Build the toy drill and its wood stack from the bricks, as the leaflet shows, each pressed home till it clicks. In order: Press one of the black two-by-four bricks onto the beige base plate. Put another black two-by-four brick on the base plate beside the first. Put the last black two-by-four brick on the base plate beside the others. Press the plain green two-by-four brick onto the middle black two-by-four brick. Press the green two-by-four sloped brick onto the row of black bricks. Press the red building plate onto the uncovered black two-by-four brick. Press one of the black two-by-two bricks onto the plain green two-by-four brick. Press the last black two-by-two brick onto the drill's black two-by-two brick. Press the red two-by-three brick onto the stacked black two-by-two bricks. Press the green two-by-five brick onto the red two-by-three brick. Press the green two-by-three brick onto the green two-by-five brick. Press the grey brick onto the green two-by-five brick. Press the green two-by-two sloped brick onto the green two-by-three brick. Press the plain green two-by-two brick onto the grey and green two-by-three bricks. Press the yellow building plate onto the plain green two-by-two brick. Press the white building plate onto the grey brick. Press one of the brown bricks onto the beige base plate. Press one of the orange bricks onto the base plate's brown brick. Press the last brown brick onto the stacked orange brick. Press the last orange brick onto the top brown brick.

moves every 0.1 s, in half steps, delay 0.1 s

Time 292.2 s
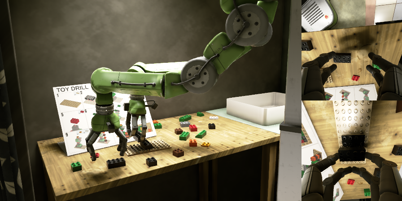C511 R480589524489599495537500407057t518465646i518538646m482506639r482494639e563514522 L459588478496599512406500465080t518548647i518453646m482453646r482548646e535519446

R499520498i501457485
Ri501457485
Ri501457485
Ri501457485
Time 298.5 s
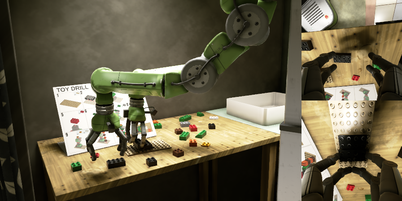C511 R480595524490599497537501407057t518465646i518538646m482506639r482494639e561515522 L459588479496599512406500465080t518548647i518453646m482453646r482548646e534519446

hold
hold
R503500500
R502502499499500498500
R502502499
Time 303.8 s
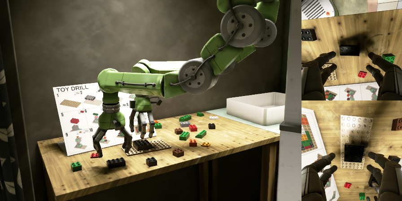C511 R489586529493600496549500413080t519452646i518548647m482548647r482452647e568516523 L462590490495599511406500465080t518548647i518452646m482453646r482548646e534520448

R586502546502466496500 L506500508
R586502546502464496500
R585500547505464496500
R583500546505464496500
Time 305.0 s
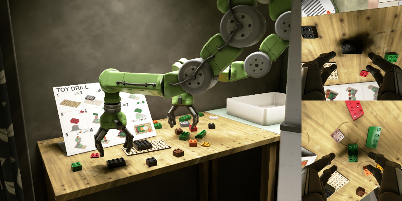C511 R534588554500600500592500461080t519452646i518548647m482548647r482452647e603520521 L463590492495599511406500465080t518548647i518453646m482453646r482548646e534520449

R503508500
R502504499500500500500
R502500499
hold
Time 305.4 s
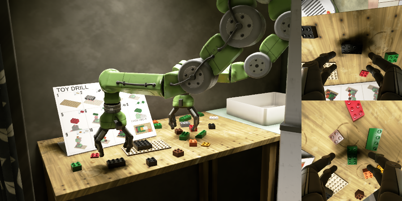C511 R535590555500600500593500462080t519452646i518548647m482548647r482452647e604521521 L463590492495599511406500465080t518548647i518453646m482453646r482548646e534520449

hold
L501506502500502500500
L501514502
L502524499
L502530499
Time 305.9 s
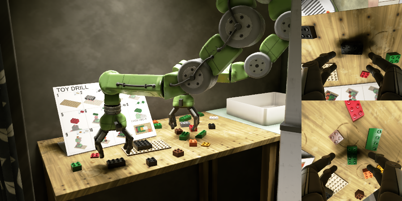C511 R535590555500600500592500462080t519452646i518548647m482548647r482452647e604521521 L463592492496599511406500466080t518548647i518453646m482453646r482548646e533521449

L502528499
L503522500
L502514499500500500500
L502508499
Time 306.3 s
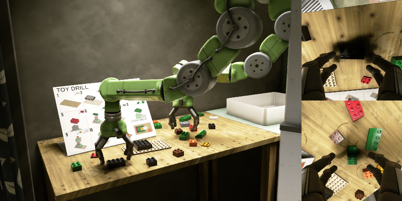C511 R535590555500600500592500462080t519452646i518548647m482548647r482452647e604521521 L463597492496599511406500466080t518548647i518453646m482453646r482548646e533522449

hold
L503500500
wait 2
Lt500497500i500503500m500503500r500497500
Lt500491500i500509500m500509500r500491500
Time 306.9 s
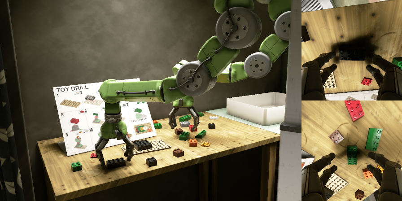C511 R535590555500600500592500462080t519452646i518548647m482548647r482452647e604521521 L463599492496599511406500466080t518548647i518452646m482453646r482548646e532522449

Lt500488500i500512500m500512500r500488500
Lt500490500i500512500m500512500r500488500
Lt500489500i500512500m500512500r500488500
Lt500496499i500506499m500505499r500495499
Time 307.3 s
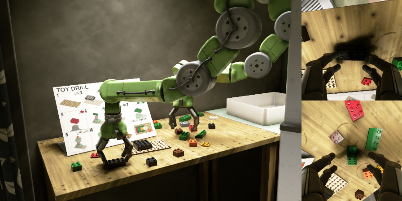C511 R535590555500600500592500462080t519452646i518548647m482548647r482452647e604521521 L463599492496599511406500466060t518538647i518462647m482465647r482535647e532522449

Lt500486497i500520496m500516496r500484496
Lt500477494i500534490m500527491r500473491
L502498499t500473492i500538487m500529489r500471489
L502488499t500469491i500542485m500523491r500477491
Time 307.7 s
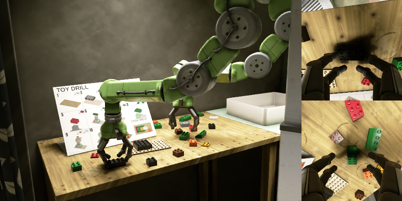C511 R535590555500600500592500462080t519452646i518548647m482548647r482452647e604521521 L463599492496599511406500466058t518537647i518463646m482481643r482519643e532522449

L502474499500498500500i500543485m500511496r500489496
L503456503500492500500m500507498r500493498
L506446511500484500500
L509458521500468500500
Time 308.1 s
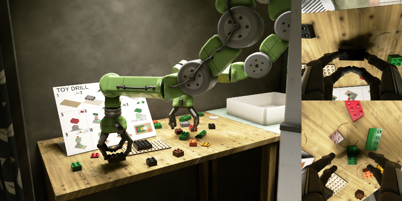C511 R535590555500600500592500462080t519452646i518548647m482548647r482452647e604521521 L463592493495599511408500462057t518536646i518463646m482494639r482506639e533521449

L508476529500454500500
L510490535500442500500
L513496541500436500500
L514500543500432500500
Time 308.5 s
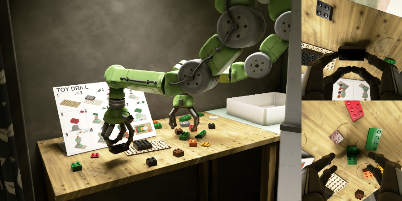C511 R535590555500600500592500462080t519452646i518548647m482548647r482452647e604521521 L465588499492599508427500432057t518536646i518463646m482494639r482506639e534521450

L515498541500430500500
L515498541502430499500
L515500541502430499500
L514498543500430500500
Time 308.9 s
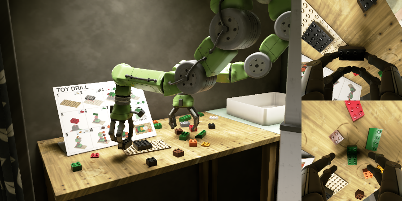C511 R535590555500600500592500462080t519452646i518548647m482548647r482452647e604521521 L468588508489599503470500405057t518536646i518463646m482494639r482506639e533522454

L513498541500432500500
L512502537500438500500
L511506532501446502500
L509518524503458500500
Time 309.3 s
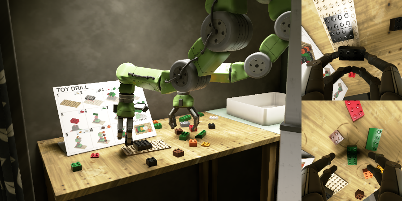C511 R535590555500600500592500462080t519452646i518548647m482548647r482452647e604521521 L470588517489599497518499402057t518536646i518463646m482494639r482506639e529521461

L507530515502472499500
L503530507500486500500
L501520502500494500500
L502510499
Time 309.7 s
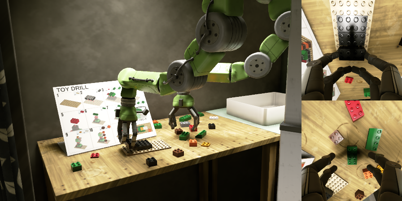C511 R535590555500600500592500462080t519452646i518548647m482548647r482452647e604521521 L471593520489599495535499406057t518536646i518463646m482494639r482506639e528522465

hold
hold
hold
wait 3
Rt500505500i500495500m500494500r500506500 L502500499501500502500
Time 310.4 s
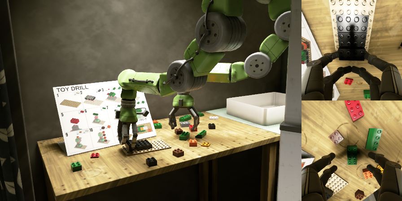C511 R535590555500600500592500462080t519452646i518548647m482548647r482452647e604521521 L471595520489599495536499407057t518536646i518463646m482494639r482506639e527522465

Rt500511500i500489500m500489500r500511500 L504500499
Rt500511500i500488500m500488500r500512500 L504500499503498500500
Rt500511500i500488500m500489500r500511500 L504500499
Rt500503500i500494500m500494500r500506500 L503502497
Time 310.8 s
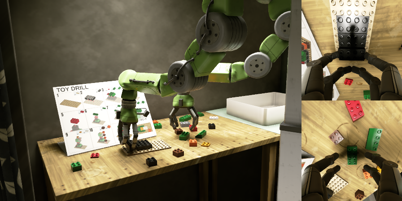C511 R535590555500600500592500462060t519462646i518538647m482537647r482463647e604521521 L472595520489599497536501407057t518536646i518463646m482494639r482506639e528522464

Rt500512498i500483497m500482497r500518497 L502504499
Rt500501500i500498500m500499500r500502500
Rt500510498i500487497m500487497r500513497 L502502499
Rt500497501i500506501m500506501r500493501 L502502499
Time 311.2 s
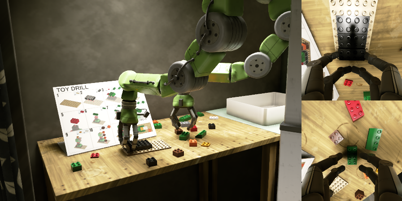C511 R535590555500600500592500462041t519470646i518527646m482527646r482473646e604521521 L472596520489599497536501407057t518536646i518463646m482494639r482506639e528522464

Ri500505501r500494501 L502504499
L502504499
R504500499500502500500 L502506499
L503512497
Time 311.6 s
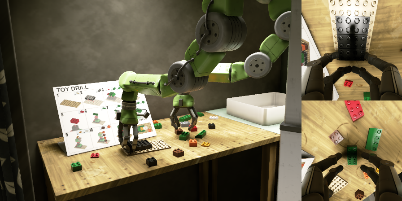C511 R535590555500600500592500462047t519468646i518531647m482531646r482469647e604521521 L472596520489599497536501407057t518536646i518463646m482494639r482506639e528523464

R504502499 L502518496
R503506500 L503524495
R500514500 L503528495
R497524500 L502528493
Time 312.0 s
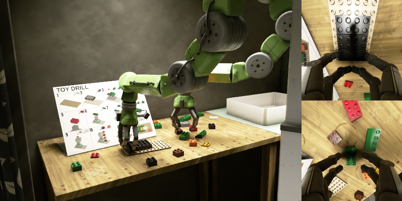C511 R536591555500600500592500461047t519468646i518532647m482531646r482468647e604521521 L472597520489599497536502407057t518536646i518463646m482494639r482506639e528523464

R497532500 L502526493
R498530501 L505526493
R498524501 L507526497
R498518501 L510526497
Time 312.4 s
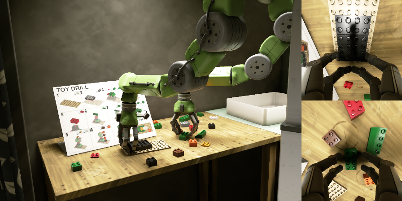C511 R536597555500600500592500461047t519468646i518532647m482531646r482468647e603522521 L472598520489599498536502407057t518536646i518464646m482494639r482506639e527523464

R498510501 L509524495
R498504501 L506514495
L502502496
L502502496
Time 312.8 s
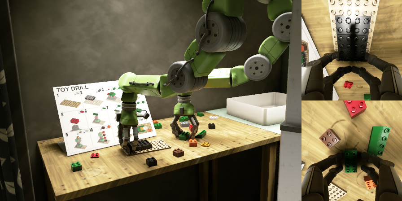C511 R536599555500600500592500461047t519468646i518532647m482531646r482468647e603523521 L472598520490599497536501407057t518536646i518464646m482494639r482506639e527523464

hold
hold
hold
hold
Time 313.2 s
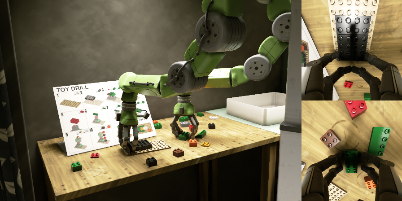C511 R536599555500600500592500461047t519468646i518532647m482531646r482468647e603523521 L472597520489599497536501407057t518536646i518463646m482494639r482506639e528523464

hold
R499500498
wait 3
Rt500505500i500494500m500495500r500506500 L502500499t500484497i500523495m500504498r500496498
Rt500511500i500489500m500489500r500511500 L502496499t500501500i500501500m500501500r500499500
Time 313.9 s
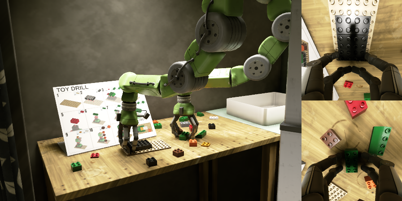C511 R535599555500600500592500461047t519468646i518532647m482531646r482468647e603523521 L472597520489599497536501407057t518536646i518463646m482494639r482506639e528523464

Rt500512500i500488500m500488500r500512500 L502496499501500502500i500499500m500499500r500501500
Rt500502499i500496499m500496499r500504499 Lt500501500i500499500m500498500r500502500
Rt500510497i500484495m500485495r500515495 Lt500501500i500499500m500498500r500502500
Rt500519492i500472487m500473488r500527488 Lt500502500i500498500m500497500r500503500
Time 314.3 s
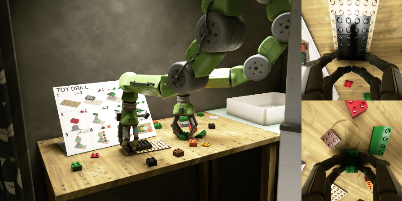C511 R535599555500600500592500461029t519477647i518523647m482523647r482477647e603523521 L472597520489599497536502407062t518539646i518461646m482493640r482507640e528523464

Rt500525489i500466483m500467484r500534483 Lt500508500i500492500m500483504r500517504
Ri500467484m500468485 Lt500513500i500487500m500469506r500531506
Rt500523490r500533484 Lm500467506r500533506
Lt500505500i500495500m500476503r500524503
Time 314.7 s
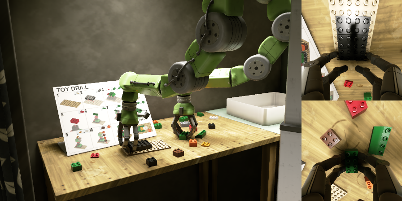C511 R535599555500600500592500461025t519479645i518521646m482521645r482479645e603523521 L472597520489599497536502407076t518547647i518454647m482478643r482522643e528523464

Lt500499500i500501500m500487501r500513501
Lt500496500i500503500m500494500r500506500
L500498497
L500488497
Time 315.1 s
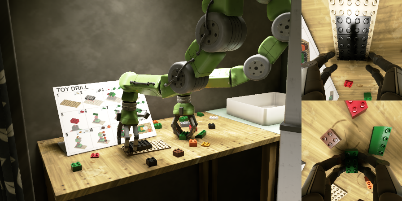C511 R535599555500600500592500461025t519479645i518521646m482521645r482479645e603523521 L472597520489599497536502407084t518550646i518450646m482454647r482546647e528523464

R502498499 L500476497500502500500m500499500r500501500
R500490497 L497460497500508500500
R500478497 L492450493500516500500
R493460495500498500500 L483458488499530498500
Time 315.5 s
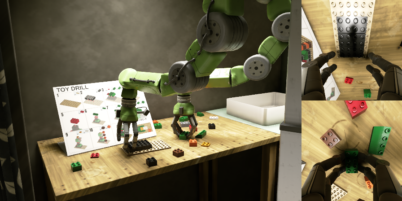C511 R535599555500600500592500461025t519479645i518521646m482521645r482479645e603523521 L472594520489599497535502406081t518548646i518451646m482453646r482547646e529522463

R486448489500494500500 L475474485499544498500
R467452478500484500500 L466488481499556498500
R445466467500476500500 L461496477499564498500
R429480460500470500500 L460500476499566498500
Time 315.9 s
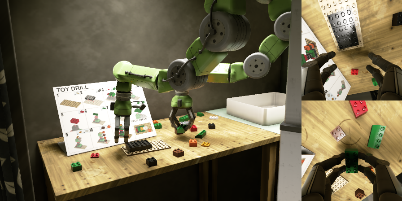C511 R532589553500600500594500466025t519479645i518521646m482521645r482479645e602521522 L466586517489599501504501400080t518548646i518451646m482452647r482548647e527521462

R424490453500466500500 L460502476500566500500
R421492450500466500500 L461502477500568500500
R419490450498466501500 L461500477497568500500
R420490452498464501500 L461498477497568500500
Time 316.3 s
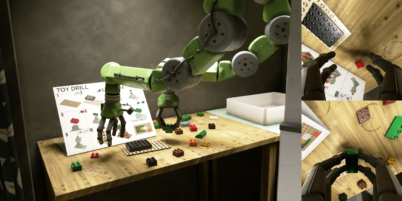C511 R517587545501600501599500487025t519479645i518521646m482521645r482479645e590519524 L458586513491600505462501408080t518548646i518451646m482452647r482548646e523519461

R421490453498464501500e459492500 L462500479500568500500e467478504
R423492452498466501500 L462500479498566501500
R424492454500468500500 L464500478498566501500
R429494457500470500500 L465498479498562501500
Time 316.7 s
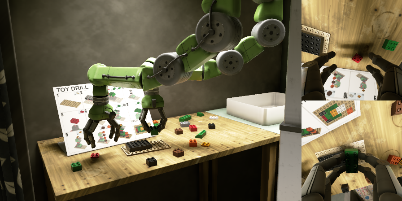C511 R500585534500600500599500513025t519479645i518521646m482521645r482479645e574516523 L450587509495600507422501438080t518548646i518451646m482452647r482548646e516515461

R440502464498474501500 L469500481497554500500
R459516474500480503500 L476498486497544500500
R479528486500488503500 L482498491498534501500
R493526495 L492498493500524503500
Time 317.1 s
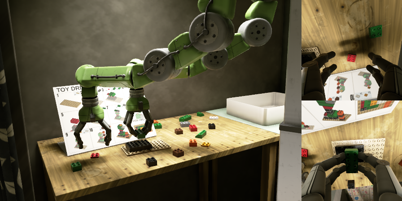C511 R484586525501600500594499535025t519479645i518521646m482521645r482479645e560511521 L441587504499600507402500479080t518548646i518451646m482452647r482548646e509512462

R500516500 L496496495500514503500
R503508500 L500496497500506500500
L500498500
hold
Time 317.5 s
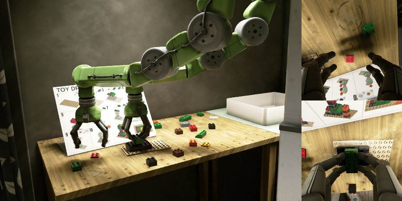C511 R483590524500600500593500537025t519479645i518521646m482521645r482479645e558511521 L440587503499600507400499492080t518548646i518451646m482452647r482548646e508511462

R503498500
hold
hold
hold
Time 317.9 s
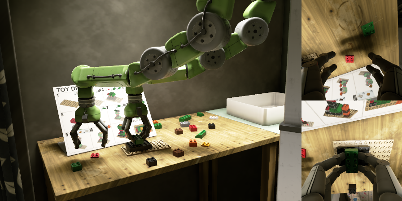C511 R483591524500600500593500537025t519479645i518521646m482521645r482479645e558511521 L439587503499600507400500492080t518548646i518451646m482452647r482548646e507511463

hold
R504498502 L506496501
R506498501
R506498501
hold
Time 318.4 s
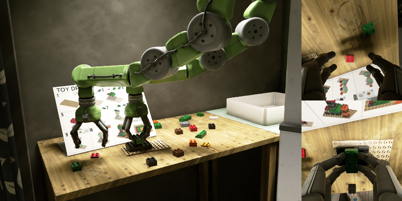C511 R483591524500600500593500537025t519479645i518521646m482521645r482479645e559511521 L440587503499600507400500492080t518548646i518451646m482452647r482548646e508511462

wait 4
R504500502
R505502503
R505502503
R504502502501500502500
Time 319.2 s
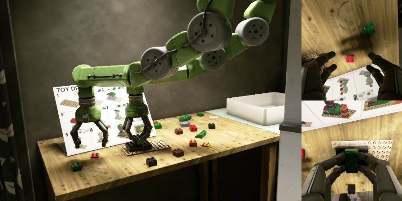C511 R483591525500600500593500537025t519479645i518521646m482521645r482479645e559512521 L440587503499600507400500492080t518548646i518451646m482452647r482548646e508511462

R504504502
hold
R503502500
R503502500
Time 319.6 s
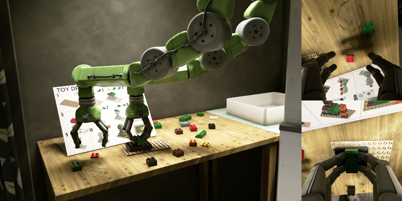C511 R484592525500600501593500537025t519479645i518521646m482521645r482479645e560512521 L440587503499600507400500492080t518548646i518451646m482452647r482548646e508511462

R503502500
R503502500
R503502500
R503506500
R503512500
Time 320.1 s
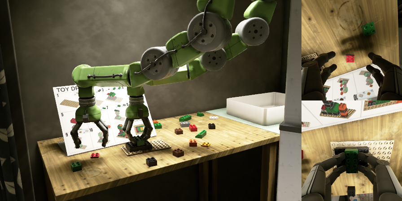C511 R484593525500600501593500537025t519479645i518521646m482521645r482479645e559512521 L440587503499600507400500492080t518548646i518451646m482452647r482548646e508511462

R506518501
R507524499
R507528499r500531485
R508530501r500532485
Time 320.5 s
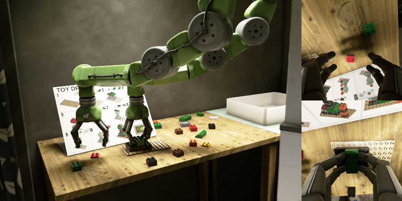C511 R484593525499600501593501537025t519480645i518521646m482521645r482480645e559512521 L440587503499600507400500492080t518548646i518451646m482452647r482548646e508511463

R508526501
R508526501
R508524501500500497500
R506514501
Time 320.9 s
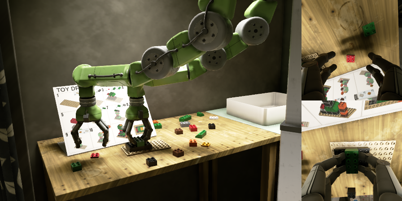C511 R484594525499600501593501537025t519480645i518521645m482521645r482480645e558512521 L440587503499600507400500492080t518548646i518451646m482452647r482548646e507511463

R506504501
R506502501
hold
hold
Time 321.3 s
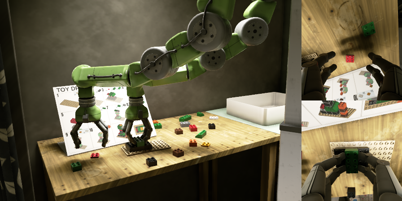C511 R483594525500600501593500537025t519480645i518521645m482521645r482480645e558512521 L440587503499600507400500492080t518548646i518451646m482452647r482548646e507511463

hold
R504500499t500517493i500474489m500475489r500525489
R503496500t500506498i500491497m500491497r500509497
R501496502t500499500i500501500m500501500r500499500
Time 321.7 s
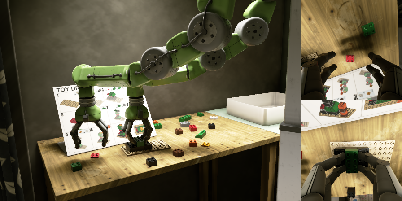C511 R484593525500600501593500537025t519479645i518521646m482521645r482479645e559512521 L440587503499600507400500492080t518548646i518451646m482452647r482548646e508511462

Rt500499500i500501500m500501500
Rt500499500i500501500m500501500r500499500
Rt500498500i500501500m500501500r500499500
Rt500494500i500506500m500505500r500494500
Rt500491500i500509500m500508500r500491500
